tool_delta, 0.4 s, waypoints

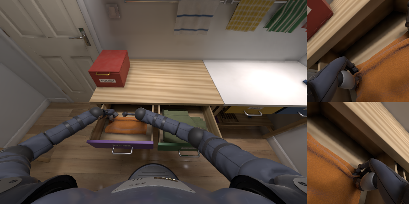R -81 704 370, 0 99 -17, 3 17 99, 0, tips 19 43 123, 29 56 125, 3 54 124, -12 52 119, -27 52 109. L -306 706 374, 0 98 -18, -3 -18 -98, 0, tips 15 -43 122, 17 -59 126, 4 -55 124, -12 -48 119, -28 -53 109. Base. Head 0 52. Camera 731, 0 79 62, 100 0 0

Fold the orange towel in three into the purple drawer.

R500505499498500500501t501530483i491482492m501493496r500500500l500500500 L501495499501500500500t505471484i502521491m501508496r500500500l500500500 B500500500
